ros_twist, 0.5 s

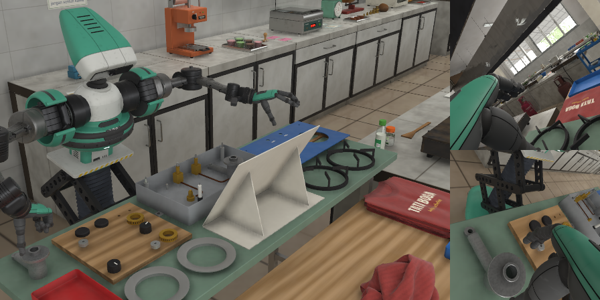R 448 -514 116, -1 -1 -100, -50 86 0, 92, tips 15 -7 124, 24 100 125, 7 100 125, -10 40 66, -22 39 60. L 556 497 222, 64 30 -71, -64 -31 -71, 96, tips 15 12 123, 21 -106 124, 4 -106 125, -13 -107 122, -28 -104 102. Base. Camera 1590 -1055 872, -60 70 -40, 76 65 0

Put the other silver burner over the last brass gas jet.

right_twist: {linear: {x: 0.000, y: 0.000, z: 0.000}, angular: {x: 0.00, y: 0.00, z: 0.00}}
right_gripper: {position: 0.092}
right_thumb: {thumb_x: 0.000, thumb_y: 0.000, thumb_z: 0.000}
right_index: {index_x: 0.000, index_y: 0.000, index_z: 0.000}
right_middle: {middle_x: 0.000, middle_y: 0.000, middle_z: 0.000}
right_ring: {ring_x: 0.000, ring_y: 0.000, ring_z: 0.000}
right_little: {little_x: 0.000, little_y: 0.000, little_z: 0.000}
left_twist: {linear: {x: 0.000, y: 0.000, z: 0.000}, angular: {x: 0.00, y: 0.00, z: 0.00}}
left_gripper: {position: 0.096}
left_thumb: {thumb_x: 0.000, thumb_y: 0.000, thumb_z: 0.000}
left_index: {index_x: 0.000, index_y: 0.000, index_z: 0.000}
left_middle: {middle_x: 0.000, middle_y: 0.000, middle_z: 0.000}
left_ring: {ring_x: 0.000, ring_y: 0.000, ring_z: 0.000}
left_little: {little_x: 0.000, little_y: 0.000, little_z: 0.000}
cmd_vel: {linear: {x: 0.000, y: -0.001}, angular: {z: -0.001}}
